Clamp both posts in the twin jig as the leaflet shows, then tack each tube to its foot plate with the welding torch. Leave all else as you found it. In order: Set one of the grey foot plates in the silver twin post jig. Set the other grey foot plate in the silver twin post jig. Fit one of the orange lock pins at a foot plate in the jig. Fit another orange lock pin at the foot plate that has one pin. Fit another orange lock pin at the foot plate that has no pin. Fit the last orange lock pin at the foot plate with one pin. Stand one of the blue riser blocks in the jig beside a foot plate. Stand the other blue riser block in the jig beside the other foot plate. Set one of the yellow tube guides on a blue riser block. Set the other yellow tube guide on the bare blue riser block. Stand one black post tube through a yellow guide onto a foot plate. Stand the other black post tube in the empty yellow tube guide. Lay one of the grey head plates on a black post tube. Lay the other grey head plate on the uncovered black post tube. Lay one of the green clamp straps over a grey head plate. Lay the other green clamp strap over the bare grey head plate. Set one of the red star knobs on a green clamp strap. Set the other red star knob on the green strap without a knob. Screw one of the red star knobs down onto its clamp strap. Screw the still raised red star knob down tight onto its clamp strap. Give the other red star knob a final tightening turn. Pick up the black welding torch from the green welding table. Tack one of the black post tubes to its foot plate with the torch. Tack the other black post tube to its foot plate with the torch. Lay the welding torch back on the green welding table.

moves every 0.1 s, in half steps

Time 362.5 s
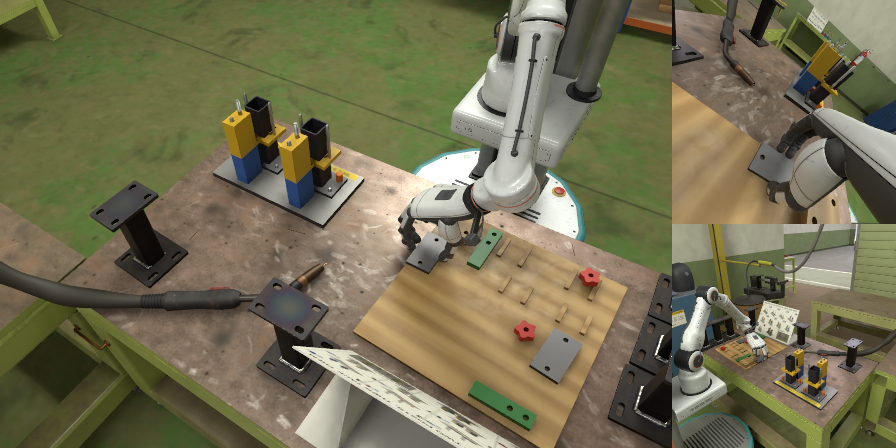C549 R538736437499600500419499559053t521528677i533603678m509603677r486559586l469557578e590603495

R470504526500504500500
R482504518499502498500
hold
Rt501508499
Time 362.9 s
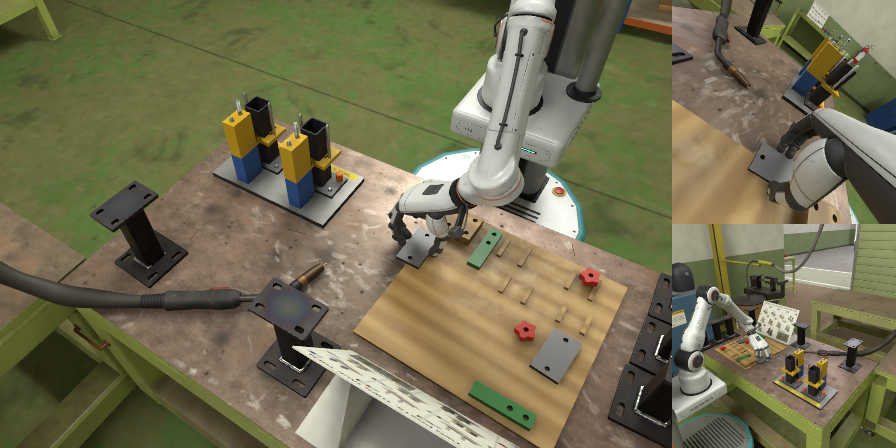C549 R534736440501600499420501560053t521528677i533602678m509602677r486559586l469557578e588602497

hold
hold
R496504506499500498500
R495504507498500496500
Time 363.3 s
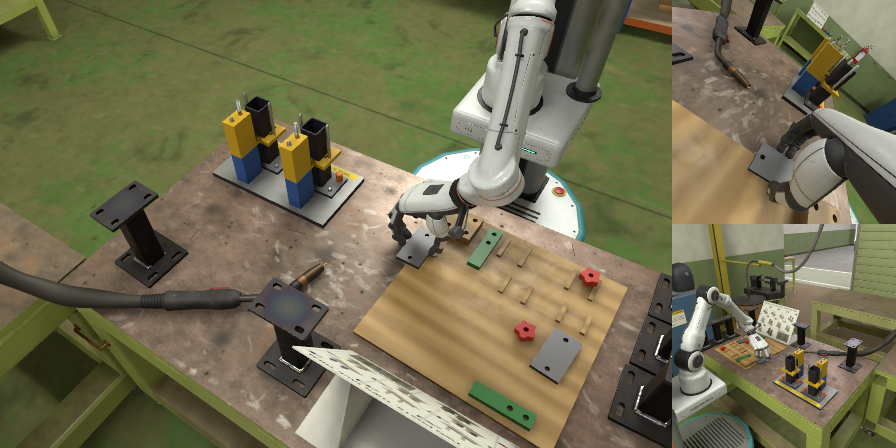C549 R534736440501600499420501560053t521528677i533602678m509602677r486559586l469557578e588602497

R493504508497500495500
R493502508495500494500
R494502510495500494500
R495502507495500494500t501510499i500497499m500498500r500500499l501500499
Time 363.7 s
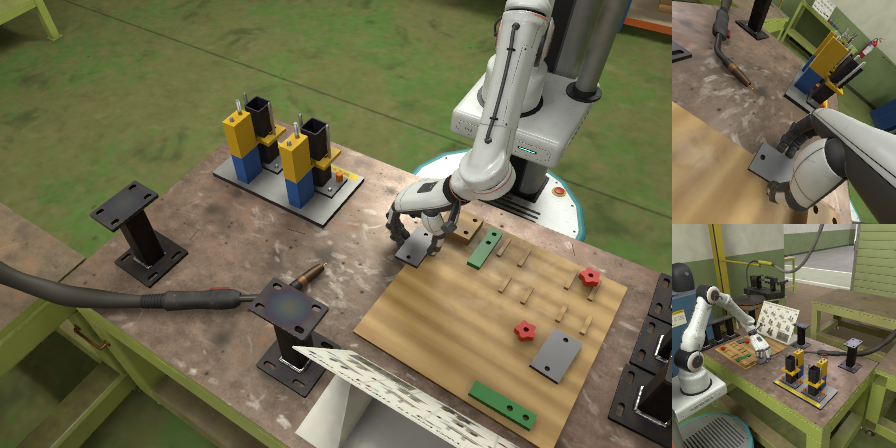C549 R533737441505600495420507559053t521528677i533602678m509602677r486559586l469557578e587601499

R495502507497500495500m500497499r500501498l501501498
R493502508497500495500t501512498i500496499r500501497l500501497
R493502508495500494500t501513498m500496499r500501497
R495502509495500494500t501514498r500501497l500501498
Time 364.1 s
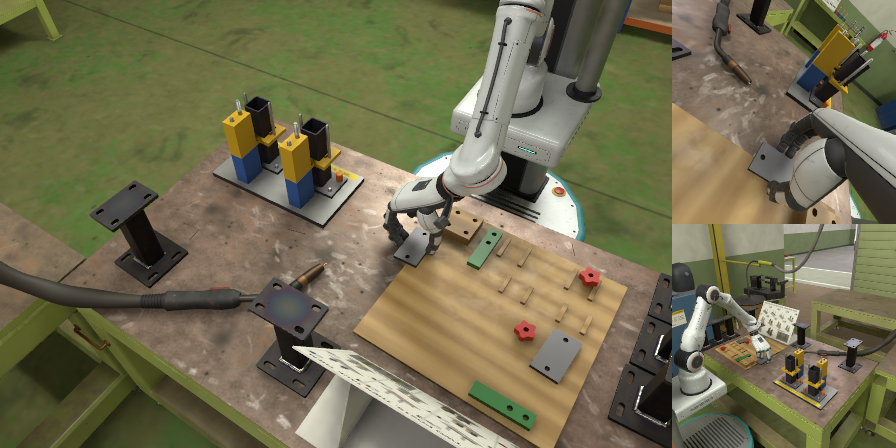C549 R532737441510599492420513559052t521528677i534602678m509602677r486559583l469558575e585600501

R495502509496500495500t501514498i499495499r500501497l500501498
R495502507496500495500
R495502507496500493500
R495502507497500495500
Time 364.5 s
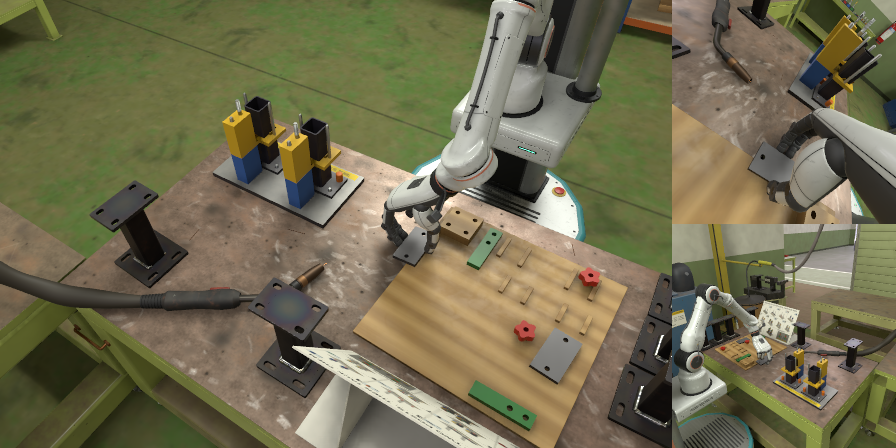C549 R532737442515598489421519558052t521529677i533602678m509602677r486560580l469559573e584599503

R491502509r499501499l501500499
R490502512501500502500
R490504512504500503500
R494504510504500505500
